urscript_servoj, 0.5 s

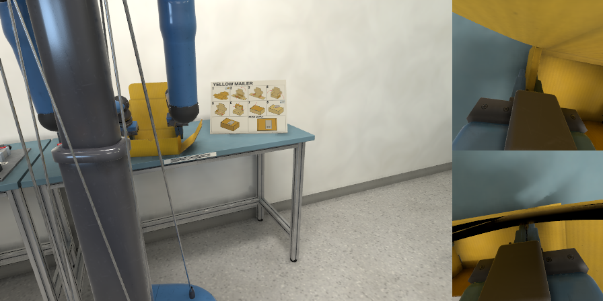R joints -15 2 95 -4 -77 11, 510 -118 904, 34 2 -94, 7 -100 0, 6. L joints -19 -2 95 -8 -74 23, 481 112 878, 35 3 -94, 6 -100 -1, 12. Torso joints 811. Base. Camera -805 -339 1302, 94 0 -34, -1 -100 -4
servoj([-0.2570, 0.0275, 1.6627, -0.0646, -1.3494, 0.1853]) # right
rq_move(238) # right
servoj([-0.3231, -0.0390, 1.6516, -0.1397, -1.2875, 0.3968]) # left
rq_move(221) # left
set_torso([0.811])
set_base([0.000, 0.000, 0.0000])

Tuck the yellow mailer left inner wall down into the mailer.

servoj([-0.2483, 0.0333, 1.6481, -0.0677, -1.3402, 0.1946]) # right
rq_move(255) # right
servoj([-0.3233, -0.0350, 1.6159, -0.1358, -1.2606, 0.3980]) # left
rq_move(235) # left
set_base([0.000, 0.000, 0.0014])
